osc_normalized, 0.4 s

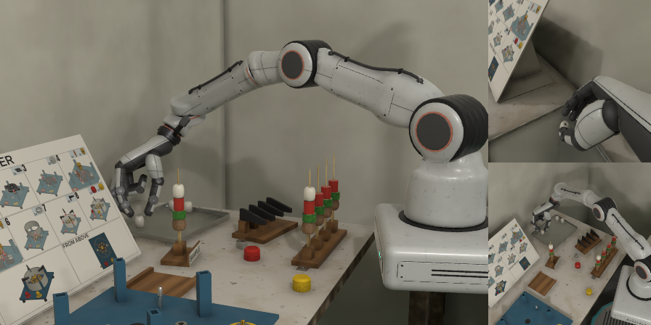R 753 -292 51, -9 33 -94, 97 26 0, 24, tips 22 44 177, 34 89 178, 9 89 178, -14 57 94, -30 55 84. Base. Camera 278 1291 522, 13 -97 -21, -99 -13 0

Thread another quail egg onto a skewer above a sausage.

[0.002, -0.004, -0.126, 0.000, 0.000, 0.000, 0.65, 0.000, 0.000, 0.000, 0.000, 0.000, 0.000, 0.000, 0.000, 0.000, 0.000, 0.000, 0.000, 0.000, 0.000, 0.000, 0.000, 0.000, 0.000]
